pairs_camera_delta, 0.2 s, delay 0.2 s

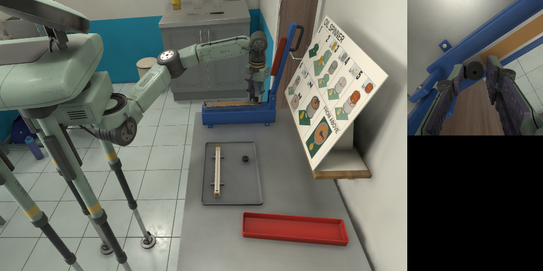R 233 -174 1218, 8 77 63, -79 -34 51, 33. Base. Camera 778, -8 -77 -63

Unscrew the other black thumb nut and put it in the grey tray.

position x=+0 y=+1 z=+0 rotation rx=+3.8 ry=+37.1 rz=+30.6 | base forward=+0 left=+0 turn_left=+0.0
